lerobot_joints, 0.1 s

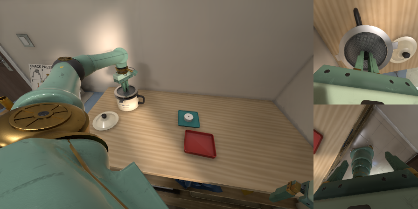R joints 104 41 -103 122 -117 96 -130, 382 -152 189, 0 0 -100, 0 -100 0, 110. L joints 75 78 -80 57 121 -98 -69, 389 675 133, -2 0 -100, -98 -22 1, 13. Torso joints 383. Base. Head 48 42. Camera 107 63 577, 50 55 -67, 74 -67 0
{"right_j1.pos": 103.8, "right_j2.pos": 41.3, "right_j3.pos": -103.1, "right_j4.pos": 121.8, "right_j5.pos": -117.3, "right_j6.pos": 96.3, "right_j7.pos": -129.5, "right_grip.pos": 100, "left_j1.pos": 75.4, "left_j2.pos": 78.4, "left_j3.pos": -79.6, "left_j4.pos": 57.2, "left_j5.pos": 120.8, "left_j6.pos": -97.6, "left_j7.pos": -69.4, "left_grip.pos": 11, "t1.pos": 383.0, "forward.pos": 0.0, "left.pos": 0.0, "turn_left.pos": 0.0, "pan.pos": 47.9, "tilt.pos": 41.9}

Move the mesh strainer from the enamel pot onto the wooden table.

{"right_j1.pos": 103.8, "right_j2.pos": 41.3, "right_j3.pos": -103.1, "right_j4.pos": 121.8, "right_j5.pos": -117.3, "right_j6.pos": 96.3, "right_j7.pos": -129.6, "right_grip.pos": 100, "left_j1.pos": 77.2, "left_j2.pos": 80.7, "left_j3.pos": -78.7, "left_j4.pos": 65.9, "left_j5.pos": 120.9, "left_j6.pos": -101.2, "left_j7.pos": -63.7, "left_grip.pos": 0, "t1.pos": 383.0, "forward.pos": 0.0, "left.pos": 0.0, "turn_left.pos": 0.0, "pan.pos": 47.8, "tilt.pos": 41.9}
